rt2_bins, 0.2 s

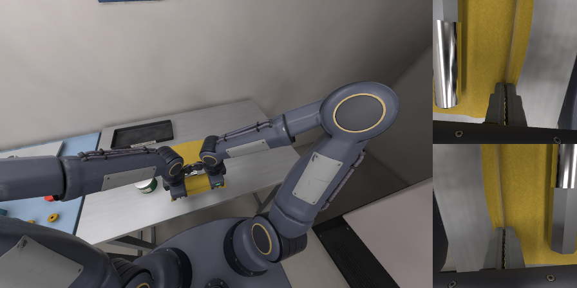R 297 -88 14, -1 0 -100, 100 1 -1, 2. L 299 42 14, 0 0 -100, -100 -2 0, 2. Base. Camera 45 -23 579, 61 -19 -77, -29 -96 0

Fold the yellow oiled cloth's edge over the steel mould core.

0 131 128 139 128 130 128 253 131 128 138 128 131 128 255 128 128 128
